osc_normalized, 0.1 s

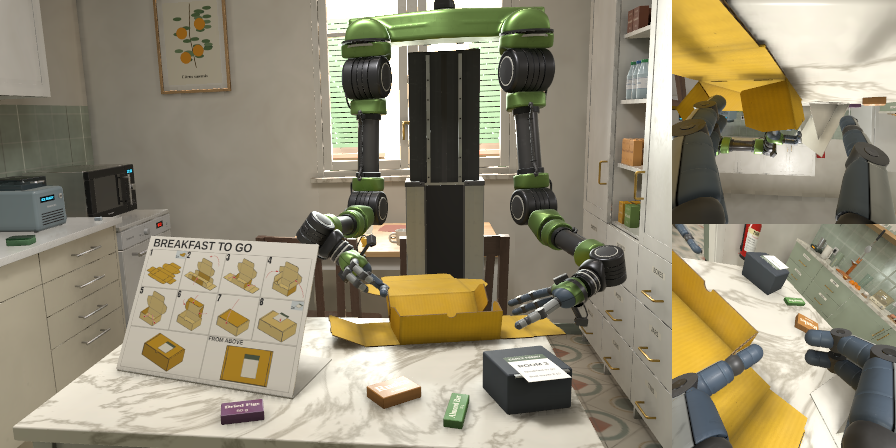R 558 -158 988, 76 56 -34, 64 -54 54, 41, tips 0 -30 129, 12 28 130, -12 28 130. L 511 156 922, -2 -89 -45, 100 -5 6, 126, tips 0 73 146, 12 -71 148, -12 -73 147. Base. Camera 1841 -29 1381, -97 -17 -18, -16 99 -4

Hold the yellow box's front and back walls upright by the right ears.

[0.000, 0.042, -0.002, -0.137, -0.189, 0.172, 0.35, 0.000, 0.000, 0.000, 0.000, 0.000, 0.000, 0.000, 0.000, 0.000, -0.030, 0.049, 0.063, -0.090, -0.002, -0.014, -1.00, 0.000, 0.000, 0.000, 0.000, 0.000, 0.000, 0.000, 0.000, 0.000, 0.000, 0.000, 0.000]
